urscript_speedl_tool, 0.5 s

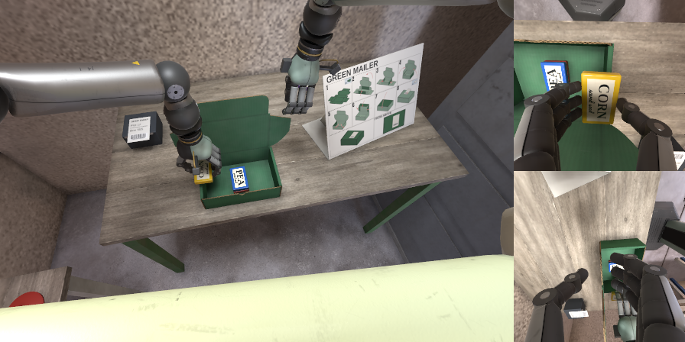R 97 478 520, -16 99 -5, 19 -2 -98, 34, tips 0 -26 145, 23 25 146, 0 25 147, -23 25 146. L -166 614 386, 0 100 0, -99 0 -14, 49, tips 0 34 145, 23 -33 147, 0 -33 146, -23 -33 147. Base. Head -6 58. Camera 1539, 0 85 52, 100 0 0

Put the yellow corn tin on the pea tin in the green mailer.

speedl(in_tool([0.003, 0.001, 0.000, 0.00, 0.00, 0.00]), a=5) # right
rq_move(186) # right
set_thumb([0.000, 0.000, 0.000]) # right
set_index([0.000, 0.000, 0.000]) # right
set_middle([0.000, 0.000, 0.000]) # right
set_ring([0.000, 0.000, 0.000]) # right
speedl(in_tool([0.001, -0.206, 0.036, -0.01, 0.00, -0.10]), a=5) # left
rq_move(186) # left
set_thumb([0.000, 0.000, 0.000]) # left
set_index([0.000, 0.000, 0.000]) # left
set_middle([0.000, 0.000, 0.000]) # left
set_ring([0.000, 0.000, 0.000]) # left
set_base([0.000, 0.000, 0.000])
set_head([0.00, 0.00])
